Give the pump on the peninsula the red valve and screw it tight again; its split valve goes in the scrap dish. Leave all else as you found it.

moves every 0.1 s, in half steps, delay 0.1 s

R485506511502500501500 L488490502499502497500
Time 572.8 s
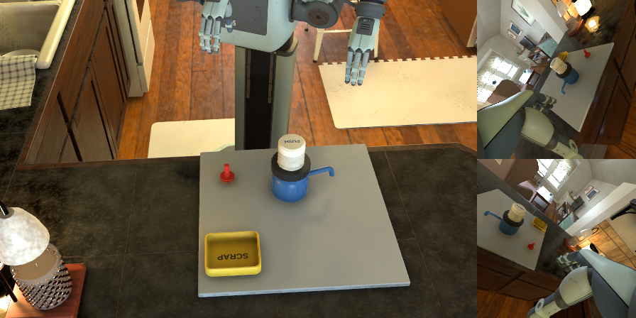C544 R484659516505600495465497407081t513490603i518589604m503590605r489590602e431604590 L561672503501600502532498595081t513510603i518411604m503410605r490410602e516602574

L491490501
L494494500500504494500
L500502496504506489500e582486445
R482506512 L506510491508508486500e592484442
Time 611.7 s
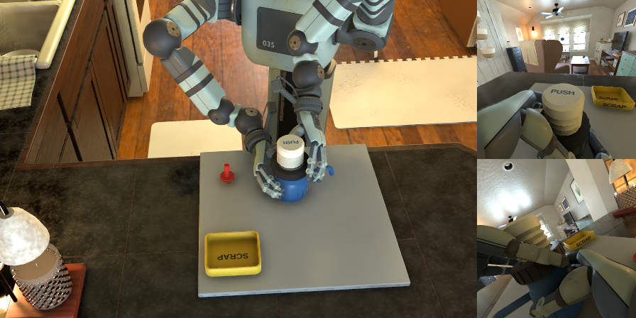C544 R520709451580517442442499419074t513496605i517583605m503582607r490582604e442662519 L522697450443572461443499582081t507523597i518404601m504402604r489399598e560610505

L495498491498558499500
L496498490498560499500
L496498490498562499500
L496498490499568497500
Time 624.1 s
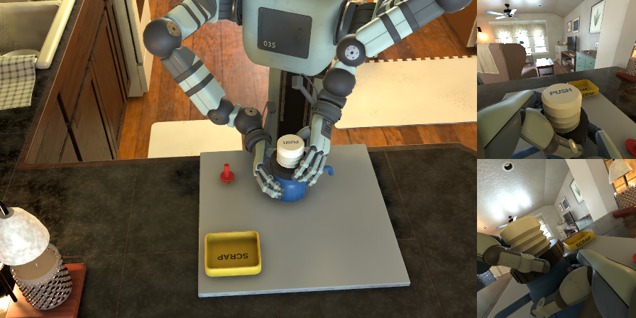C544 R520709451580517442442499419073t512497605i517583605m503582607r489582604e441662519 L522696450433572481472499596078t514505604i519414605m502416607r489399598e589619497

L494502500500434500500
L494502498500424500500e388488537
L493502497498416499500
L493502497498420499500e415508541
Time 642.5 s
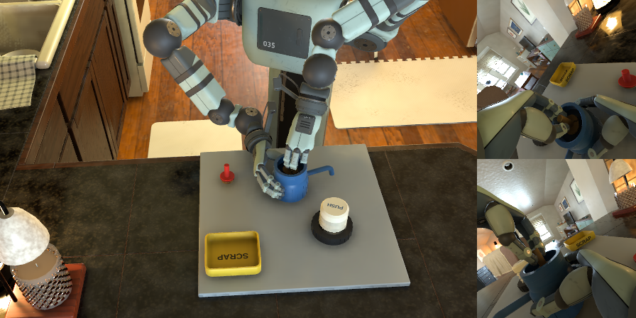C544 R520709451580517442442499419073t513497605i517583605m503582607r489582604e442662519 L523695449492600503529500596004t512472604i520453606m505458603r491464548e580615498

L498474495
L494462493t502492498i499508497m500501500
L486456481497500501500t503491498r500500499e557502514
L473456466t501493498i499505498e543506504
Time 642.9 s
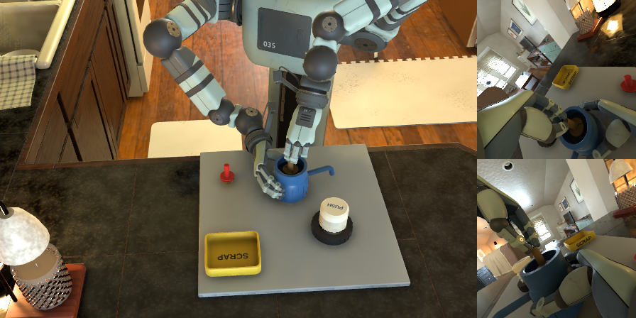C544 R520709451580517442442499419073t513497605i517583605m503582607r489582604e442662519 L522689448492600503529500596000t513467603i519457604m505458603r491464548e580613501

L457476440496500500500t500495498m500502499
L446500425495500502500t499504502i500498502m500498502r500502508
L462508444495498502500t500501502i501500501m500500502
L486504475t500500501
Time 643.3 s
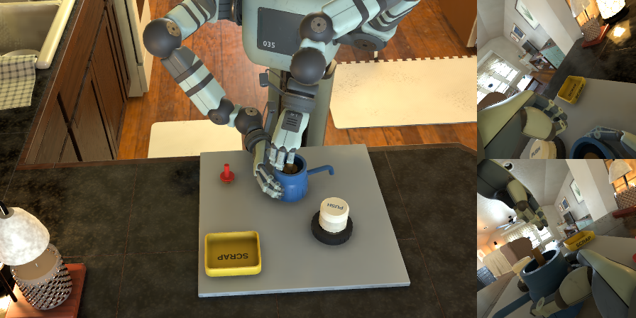C544 R520709451580517442442499419073t513496605i517583605m503581607r489582604e442662519 L513685437490600500530503595000t513467604i519457606m505457605r492466551e573615497

Lt500496500
L501500498500500500500t500496499i499502499m500502499
Lt501491497i498505498m500505497r500500499
Lt502486494i498508497m499508495r500500497
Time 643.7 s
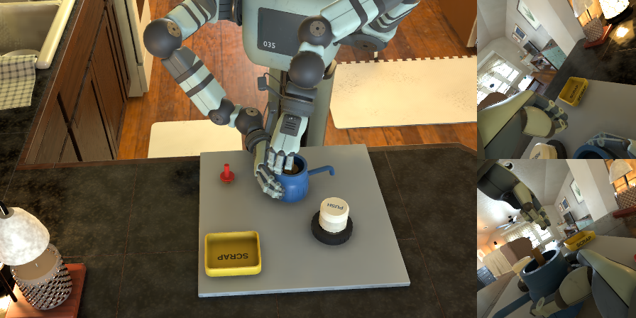C544 R520709451580517442442499419073t513496605i517583605m503581607r489582604e442662519 L514685436490599499529504596000t512466604i520458605m505458605r491466555e571616497

R495504502 L491504501500500500500t501494498i499504499m500504498
L496504505t501498499i500501500m500500499r500500499
L503502508t500507501i501493501m501491501r500500501
R496506499 L510500513503500499500t500514501i501485501m501484501r500500503
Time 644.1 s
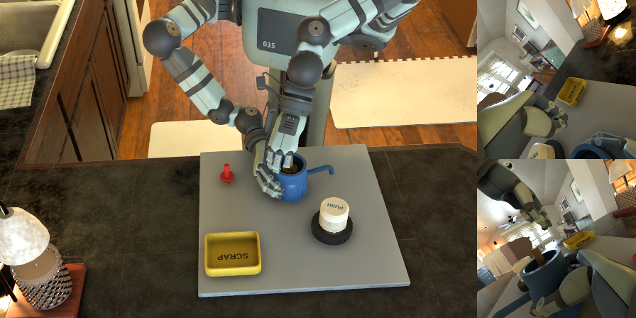C544 R520709451580517442441499419073t513497605i517583605m503581607r489582604e442661520 L513686437489599499529504595000t513465604i520458605m506458605r491466553e571616497

L512500518t500514501i501482501m501484501
L511502522i500488499m499490500
L511502522501500496500t500505500i499495499
L513502522
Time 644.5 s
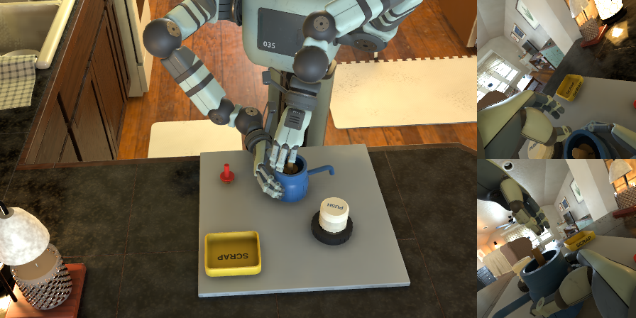C544 R520709451580517442442499419073t513497605i517583605m503581607r489582604e442661519 L516686442490599500530503595024t513479605i521442606m506442605r491466555e575614499

L513502520503498497500i499499500
Rt498528501r502496500 L513502520
L513504520
L509512514503500499500
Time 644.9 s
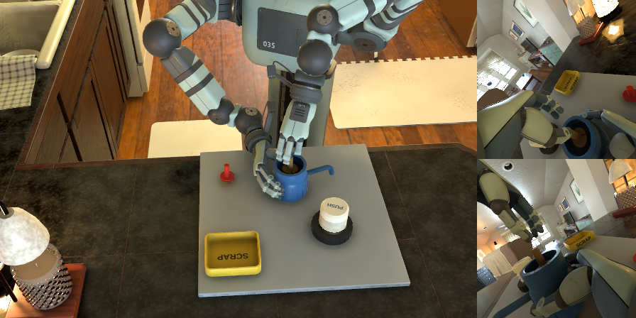C544 R520709451580517442442499419073t512497605i517583605m503582607r489582604e442661520 L519686448491600502529501596026t513480605i520441605m505442605r491466555e578613501

L504518506
L500524500
L499526497
L498524495
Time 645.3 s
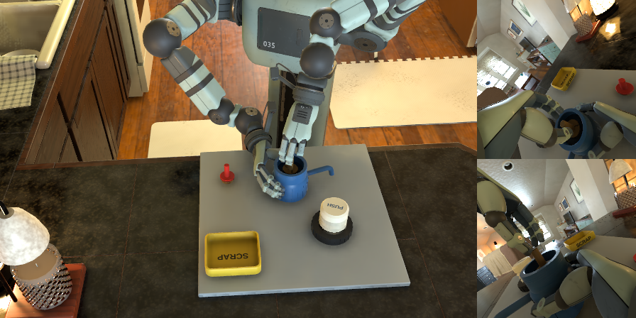C544 R520709451580517442442499419073t511497605i517583605m503582607r490582604e442661519 L521690451491600503530500595026t513480605i520441605m505442605r491466555e580613501

L498524495
L500522496
L498516495
Rt501528501r500495501 L498508495
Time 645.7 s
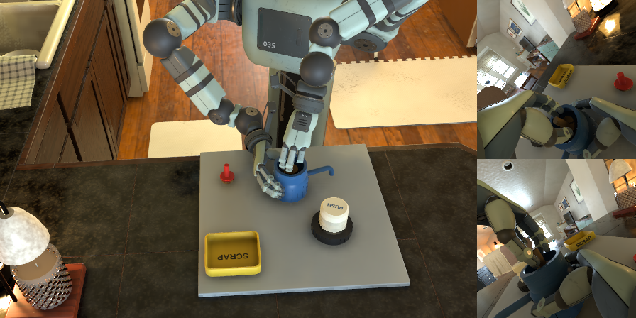C544 R520709451580517442442499419073t511497605i517583605m503582607r490582604e442661519 L521695451491600503529500596026t513480605i520441605m505442605r491466555e579614499

hold
hold
L500500494t500498500
L503500493t500495500i500504500m500504500
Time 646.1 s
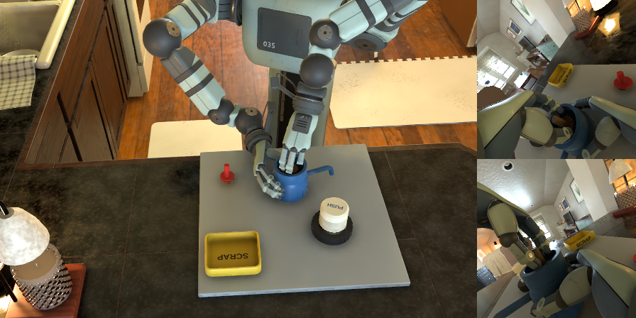C544 R520709451580517442442499419073t512497605i517583605m503582607r489582604e442661519 L521696450491600503529500596026t513480605i520441605m505442605r491466555e579615498

Lt500494500m500505500
Lt500494500i500505500
Lt500495500i500505500m500505500
Lt500495500i500505500m500505500
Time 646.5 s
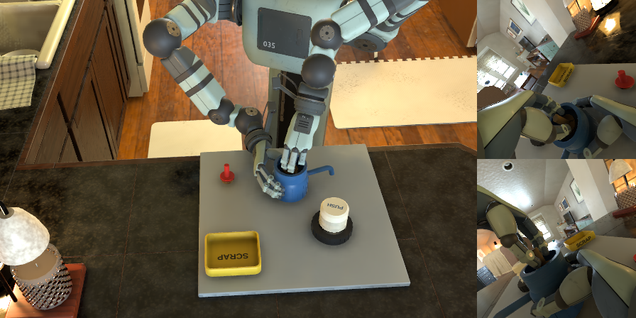C544 R520709451580517442442499419073t512497605i517583605m503582607r489582604e442661519 L522696450491600503530500596015t513474605i520446605m505446605r491466555e580615498

Lt500495500i500505500m500505500
Lt500495500i500505500m500505500
Lt500499500i500505500m501500500
Li500505500
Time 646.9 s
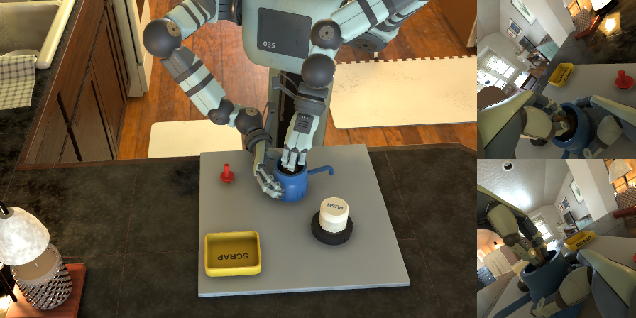C544 R520709451580517442442499419073t512497605i517583605m503582607r489582604e442661519 L522696450491600503529500596007t513470605i520451606m505451606r491466555e580615498

Lt500494498i500502499m500503499
Lt501488496i499503498m499506498r500500499
Lt501484495i499505498m499508497r500500497
Li499505498
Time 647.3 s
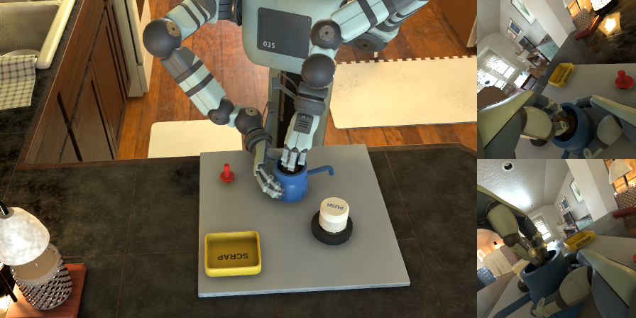C544 R520709451580517442442499419073t512497605i517583605m503582607r489582604e442661519 L522696450491600503529500596005t513469605i520453605m505451606r491466555e580615498

Lt501484494i498507497m500509496
Lt502479491i498510496m500512494r500500498
L497498497t502478490r500500498
L497494497r500500498
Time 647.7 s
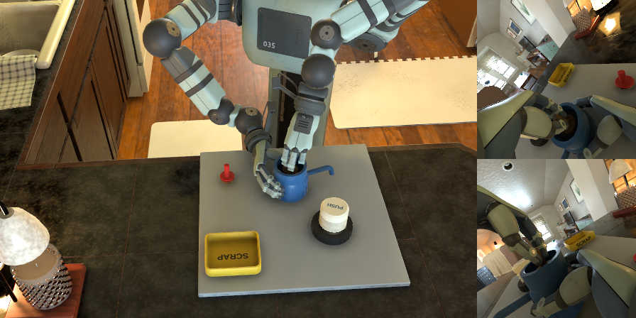C544 R520709451580517442442499419073t512497605i517583605m503582607r489582604e442661520 L522696450491600503529500596003t514467605i520454605m506451606r491466552e580615498

L498486495m498513493r500500498
L498474495t502478490i497509496m498515493r500500498
L494462493t502475488i497510496m498516492r500499498
L488454482498500499500t502478490i497507497r500499498
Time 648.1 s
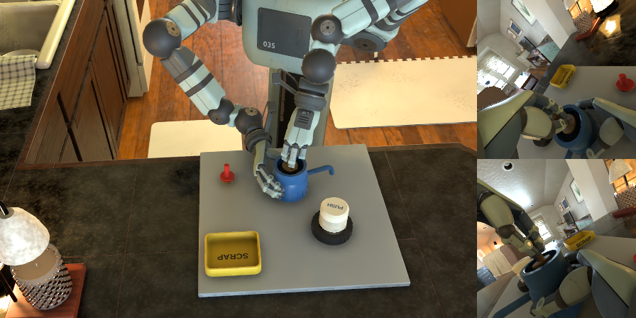C544 R520709451580517442442499419073t513497605i517583605m503582607r489582604e441661520 L521692450491600503530500596000t514465604i520456604m505450606r491466549e580614500

L477454465t501483492i498505498m501515492
L461474441496498500500t502489494i498506497m503504498r500499499
L446496420494498504500r500499499
L440510412494500504500t502488494i497509496m501505498e502532462
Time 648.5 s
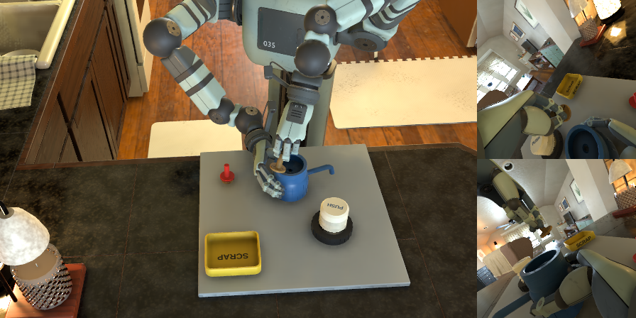C544 R520709451580517442442499419073t513497605i517583605m503582607r489582604e442661519 L515684442490600501529502596000t513456600i520456604m504458602r491465548e576613500

L441512410492500503500t502487493m500506497
L443512411491500505500t503485491i497511495m500508496
L442512412491500505500t503483489i497512494m500509495
L440512414492500503500
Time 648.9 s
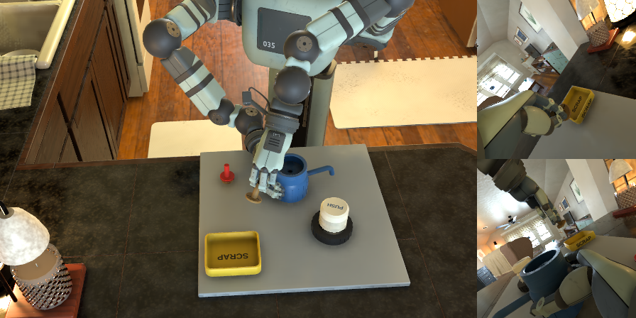C544 R520709450580517442442499419073t513497605i517583605m503582607r489582604e442661519 L504687423487599496530508595000t513455600i521456604m504458602r491464547e563621492

L438512413492498503500
L440522412494498504500i495510496
L447534417494500504500
L467542442
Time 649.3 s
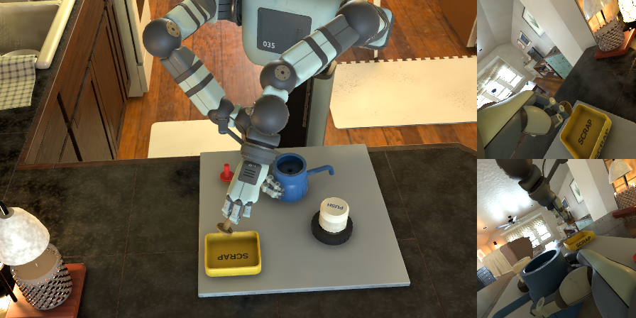C544 R520709451580517442441499419073t513497605i517583605m503582607r489582604e442661519 L491691406484598492529513595000t515454600i523457604m506458603r491464547e546634487

L488542471
L497526486497498501500
hold
L494502493
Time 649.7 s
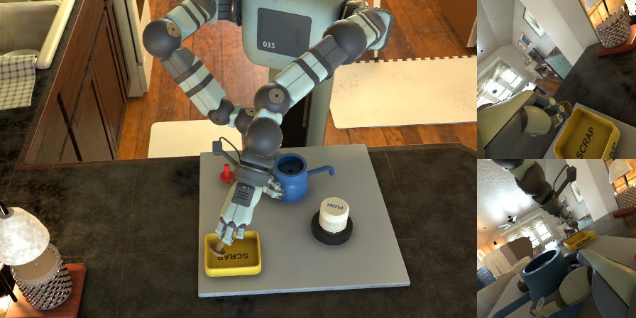C544 R520709451580517442441499419073t513497605i517583605m503582607r489582604e442661519 L489697401483598489529515595000t515454600i523458604m506458603r491464547e541643484

hold
hold
L500506496500508500500
L507510499500516500500
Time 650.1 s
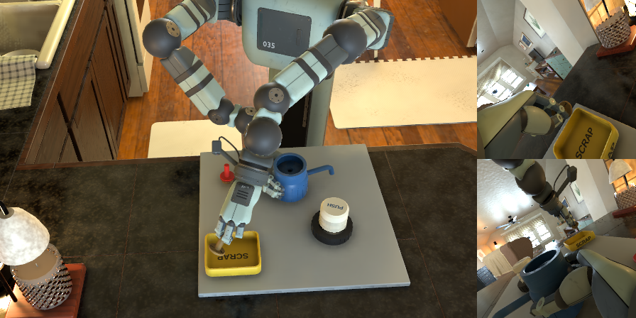C544 R520709451580517442442499419073t513497605i517583605m503582607r489582604e442661519 L489697402483598489530515594000t515454600i523458604m506458603r491464547e541643484

L512514503500524500500
L513516505501530498500
L510518506501532498500
L509522504500530500500
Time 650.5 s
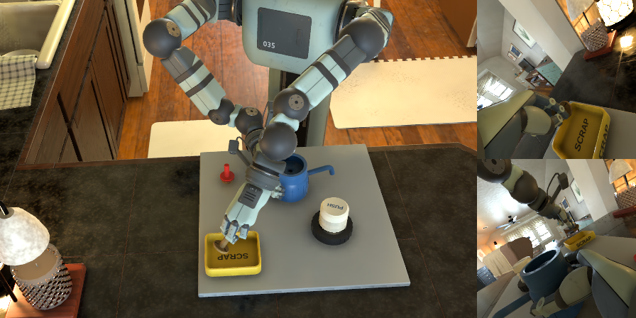C544 R520709451580517442442499419073t513497605i517583605m503582607r489582604e442661519 L492700404482598493547515587000t515454600i523458604m506458603r491464547e549641482

L506530502500518500500
L502538501
L499534497
R495506502 L497526497
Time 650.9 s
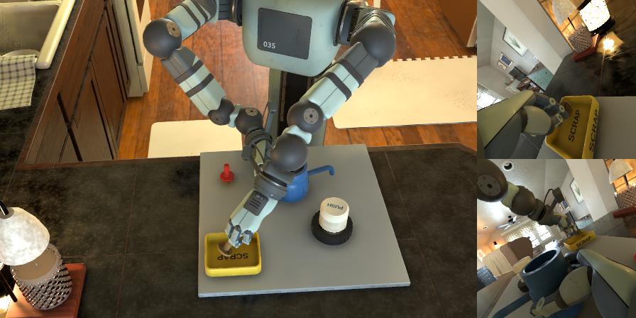C544 R520709451580517442441499419073t513497605i517583605m503582607r489582604e442661519 L494706405481598495556515581000t515454600i523458604m506458603r491464547e554642480

L496514494
hold
Rt498528501r502496500
hold
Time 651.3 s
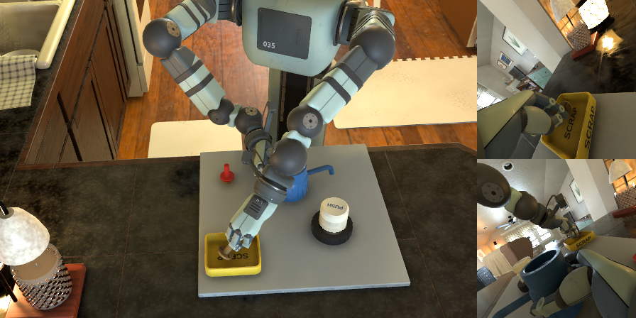C544 R520709451580517442441499419073t513497605i517583605m503582607r489582604e442661519 L494708406481598495556515581000t515454600i523458604m506458603r491464547e554643479

L496504494
L496508494
L498510495501502498500
L499512493
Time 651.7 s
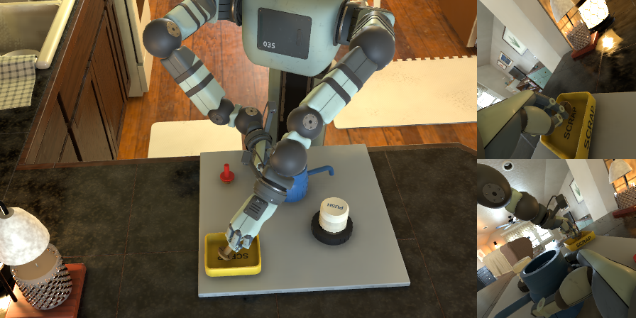C544 R520709451580517442441499419073t511497605i517583605m503582607r490582604e442661519 L494709405481598495556515581000t515454600i523458604m506458603r491464547e554644479

L499514493
L497514492
L497512492
hold
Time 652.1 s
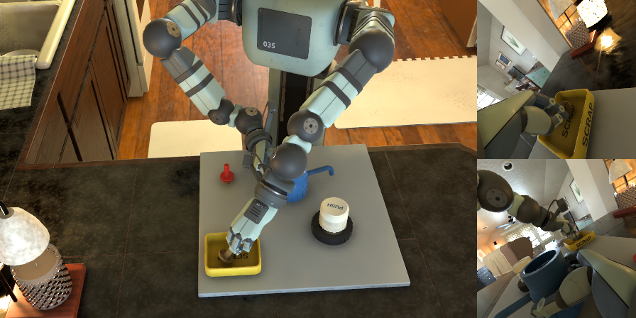C544 R520709451580517442441499419073t511497605i517583605m503582607r490582604e442661519 L494711405481598495557515581000t515454600i523458604m506458603r491464547e554645479

L498506495
hold
Rt501528501m501486499r500495501
hold
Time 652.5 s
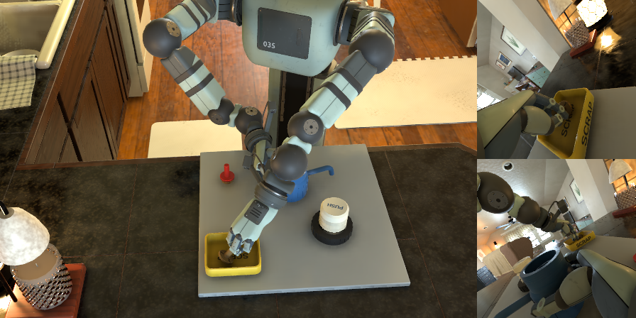C544 R520709451580517442441499419073t511497605i517583605m503582607r490582604e442661519 L494711405481598495557515581000t515454600i523458604m506458603r491464547e554645479

hold
L496506494
L496508494
R495504502 L494502498500500500500
L495502496
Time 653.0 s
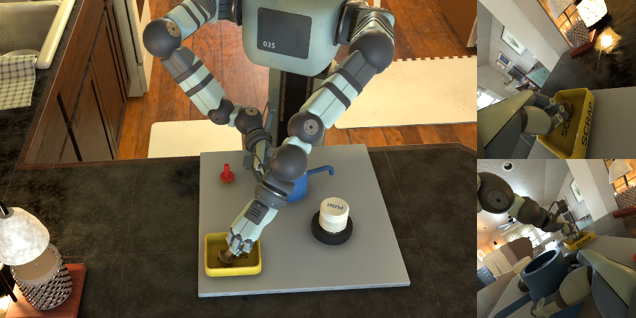C544 R520709451580517442442499419073t512497605i517583605m503582607r489582604e442661519 L494711405481598495557515581000t515454600i523458604m506458603r491464547e554645479

R496506500
hold
hold
hold
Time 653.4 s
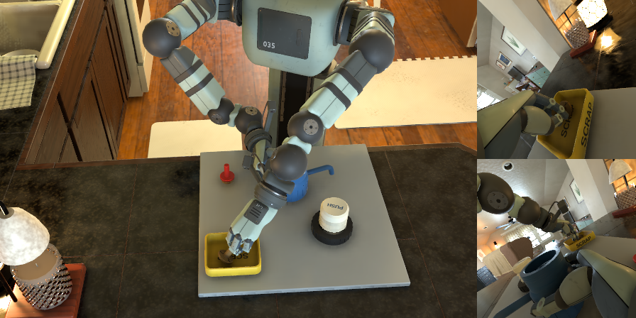C544 R520708451580517442441499419073t512497605i517583605m503582607r489582604e442661520 L494711405481598495557515581000t515454600i523458604m506458603r491464547e554645479

Lt501486492i494508496m499507496
Lt497520505i502494501m499505496
Lt498519505i500494501
Li499494500m499504497
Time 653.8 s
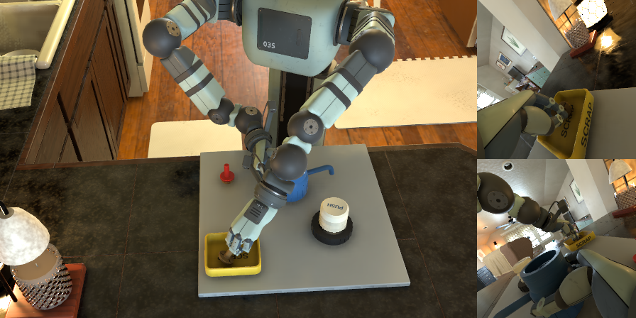C544 R520708451580517442441499419073t512497605i517583605m503582607r489582604e442661520 L494711405481598495557515581000t514458601i523454605m505459601r491464547e554645479

Lt497518502i499494500
L499504493t497513501i498494500
Lt498509500i498494499m500498501
Li498494499m500499501
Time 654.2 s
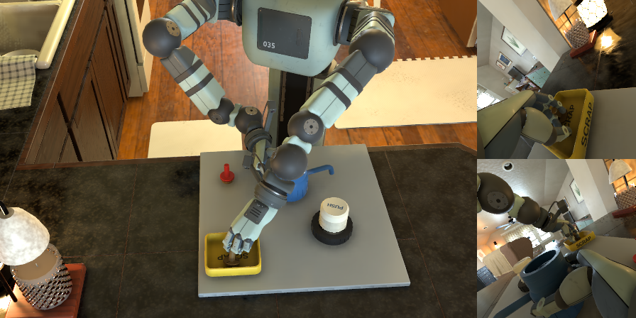C544 R520708451580517442441499419073t512497605i517583605m503582607r489582604e442661520 L494711405481598495557515581014t512480605i523444605m504463599r491464547e554645479

Li499494499m500501500
Li501495499m500501499
Li504499499m500501498
Li503503500m500501498
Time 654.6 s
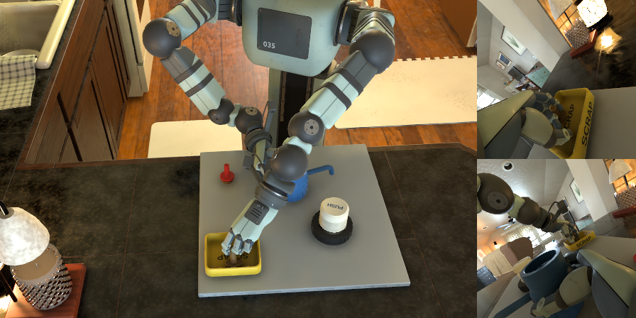C544 R520708451580517442441499419073t512497605i517583605m503582607r489582604e442661520 L494711405481598495557515581019t511482605i523437604m504463598r491464547e554645479

Li500503501m500501499
Li496502502
hold
L496502494i496501500
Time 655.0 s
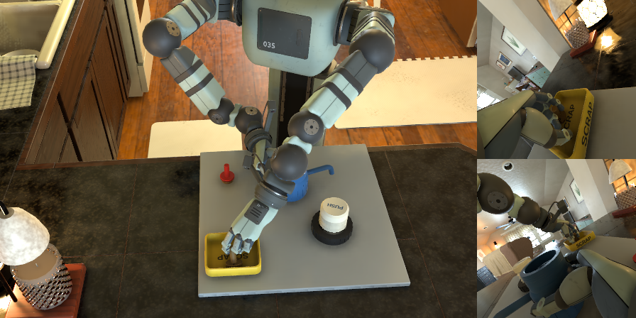C544 R520708451580517442441499419073t512497605i517583605m503582607r489582604e442661520 L494711405481598495557515581018t511482605i523439605m504465597r491464547e554645479

Li496502500
Li496503499
Li496504499
Li496506498
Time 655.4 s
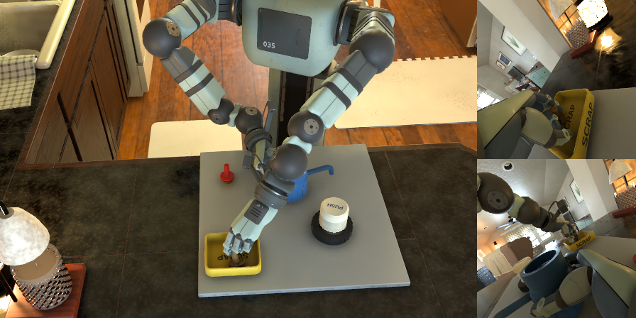C544 R520708451580517442441499419073t512497605i517583605m503582607r489582604e442661520 L494711405481598495557515581017t511482605i519438606m504466596r491464547e554645479

Li497507498
Li498508498
Li500508499
Li502509499
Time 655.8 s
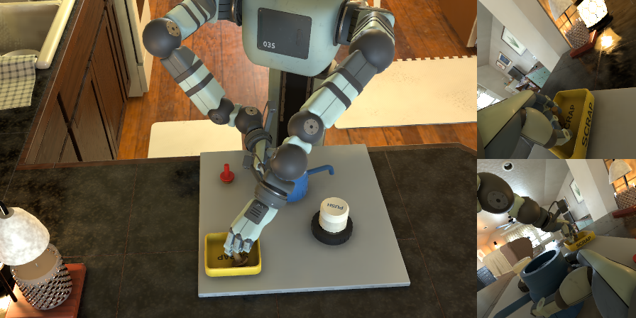C544 R520708451580517442441499419073t512497605i517583605m503582607r489582604e442661520 L494711405481598495557515581016t511482605i516439605m504469594r491464547e554645479

Li503508499
Li503507499
Li502504500
Li499501500
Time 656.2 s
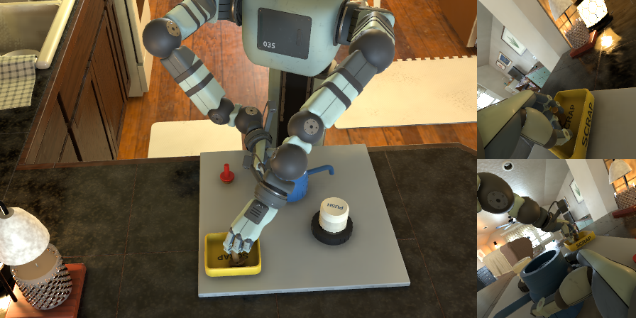C544 R520708451580517442441499419073t512497605i517583605m503582607r489582604e442661520 L494711405481598495557515581014t511482605i521443605m504468595r491464547e554645479

Li497497500
Li497494500
Li496494500
Li496497500
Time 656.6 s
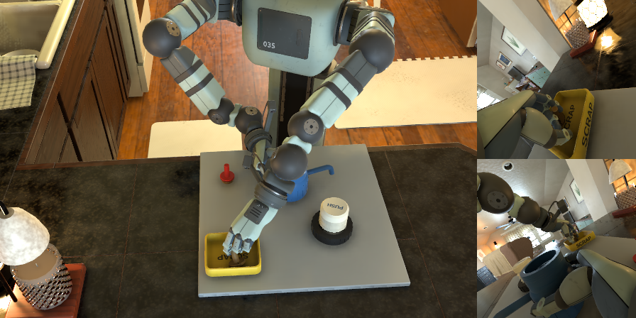C544 R520708451580517442441499419073t512497605i517583605m503582607r489582604e442661520 L494711405481598495557515581018t511482605i519437606m504466596r491464547e554645479

Li496501499
Li498507499
Li500509499
hold
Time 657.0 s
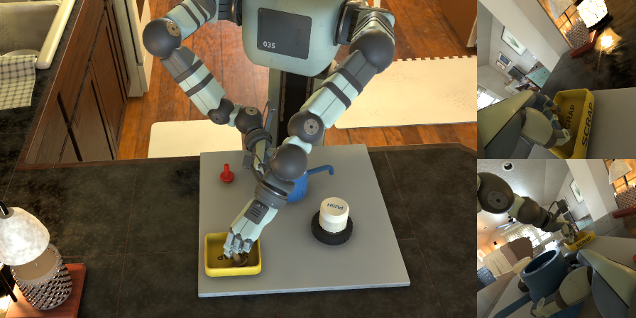C544 R520708451580517442441499419073t512497605i517583605m503582607r489582604e442661520 L494711405481598495557515581019t511482605i516435605m504467596r491464547e554645479

Li500506499m500496502
Li500504499m500496503
hold
hold
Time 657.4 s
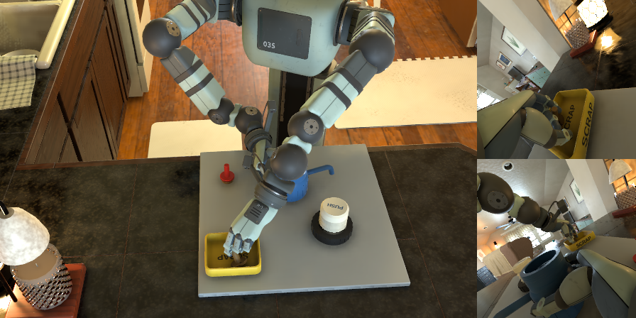C544 R520708451580517442441499419073t512497605i517583605m503582607r489582604e442661520 L494711405481598495557515581017t511482605i517437605m504467595r491464547e554645479

hold
Li499503500m500497502
Li498494500m501503495
Li498491500m501504495
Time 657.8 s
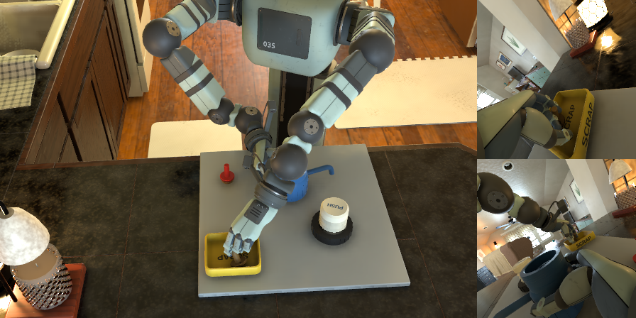C544 R520708451580517442441499419073t512497605i517583605m503582607r489582604e442661520 L494711405481598495557515581018t511482605i517437605m504467596r491464547e554645479

Rt502528501i498485502r501496500 Li498491499
Li501494499
Li502499500
Li502502501
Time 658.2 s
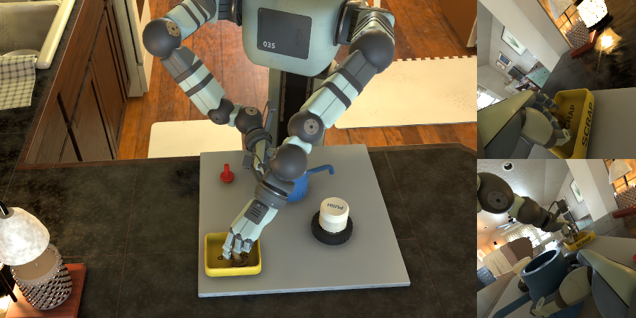C544 R520708451580517442441499419073t513497605i516583605m503581607r489582604e442661520 L494711405481598495557515581021t511482605i516428604m505471591r491464547e554645479

hold
hold
hold
hold
L497476497
